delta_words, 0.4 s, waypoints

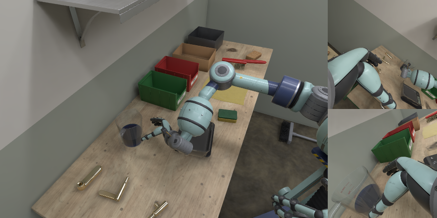R -92 730 674, -85 45 27, 31 1 95, 96, tips 15 -12 123, 21 106 124, 4 106 125, -13 107 122. L 281 460 233, -17 52 84, 95 -14 28, 96, tips 15 12 123, 21 -106 124, 4 -106 125, -13 -107 122. Camera 835, -2 67 74, 100 3 0

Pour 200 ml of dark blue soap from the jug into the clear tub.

R left 8 down 16 away 3 tipaway 0t500501500i500500500m500499500 L right 1
